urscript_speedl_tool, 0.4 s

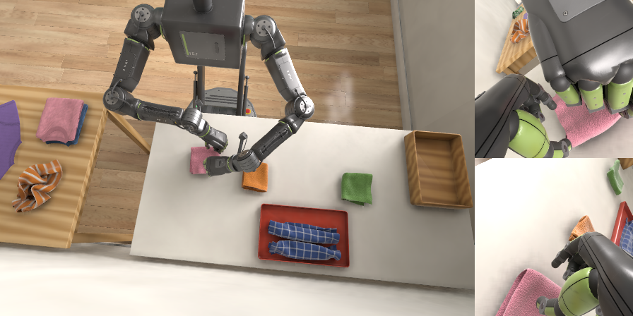R -91 1054 369, -17 96 -22, 99 17 -4, 29, tips 15 16 125, 15 77 125, 7 43 74, -10 40 66, -22 39 59. L -96 1056 282, -17 98 2, 98 17 -5, 30, tips 15 -16 124, 15 -77 126, 6 -44 74, -10 -40 66, -22 -39 59. Base. Camera 1125, 0 96 29, 100 0 0

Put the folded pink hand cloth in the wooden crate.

speedl(in_tool([0.002, -0.015, -0.016, -0.35, -0.02, 0.09]), a=5) # right
rq_move(178) # right
set_thumb([0.000, 0.000, 0.000]) # right
set_index([0.000, 0.000, 0.000]) # right
set_middle([0.000, 0.000, 0.000]) # right
set_ring([0.000, 0.000, 0.000]) # right
set_little([0.000, 0.000, 0.000]) # right
speedl(in_tool([-0.002, -0.013, -0.014, -0.38, -0.04, 0.00]), a=5) # left
rq_move(177) # left
set_thumb([0.000, 0.000, 0.000]) # left
set_index([0.000, 0.000, 0.000]) # left
set_middle([0.000, 0.000, 0.000]) # left
set_ring([0.000, 0.000, 0.000]) # left
set_little([0.000, 0.000, 0.000]) # left
set_base([0.000, 0.000, 0.000])
